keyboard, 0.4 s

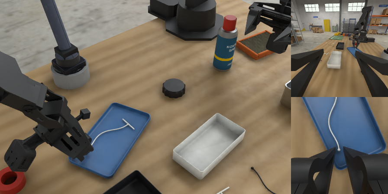R -143 567 448, 24 95 21, 67 -1 -75, 16. L 257 402 635, -66 8 -75, -75 3 66, 66. Camera 583, -1 68 74, 100 1 0

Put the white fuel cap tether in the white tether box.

R> x16
